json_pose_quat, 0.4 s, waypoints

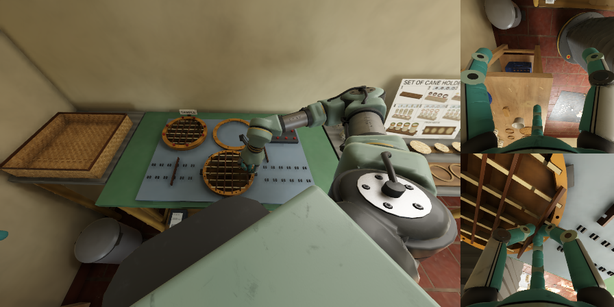R 360 -292 56, 4 5 -100, -53 -85 -7, 1, tips 0 -12 146, 6 4 145, -5 4 146. L 359 402 317, 0 0 -100, 0 -100 0, 142, tips 0 82 147, 71 -41 147, -71 -41 147. Base. Head -30 53. Camera 89 -37 644, 52 -31 -80, -51 -86 0
{"right": {"position": [0.360, -0.292, 0.056], "rotation": [0.030, -0.961, 0.276, -0.015], "gripper": 0.001, "thumb": [0.000, -0.012, 0.146], "index": [0.006, 0.004, 0.145], "middle": [-0.005, 0.004, 0.146]}, "left": {"position": [0.359, 0.402, 0.317], "rotation": [0.001, 1.000, 0.000, -0.001], "gripper": 0.142, "thumb": [0.000, 0.082, 0.147], "index": [0.071, -0.041, 0.147], "middle": [-0.071, -0.041, 0.147]}, "base": [0.000, 0.000, 0.000], "head": [-0.531, 0.919]}

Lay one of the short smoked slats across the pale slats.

{"right": {"position": [0.360, -0.293, 0.048], "rotation": [0.030, -0.960, 0.276, -0.019], "gripper": 0.000, "thumb": [0.000, 0.002, 0.139], "index": [-0.009, -0.006, 0.135], "middle": [0.010, -0.007, 0.134]}, "left": {"position": [0.358, 0.401, 0.317], "rotation": [0.000, 1.000, 0.000, 0.000]}}
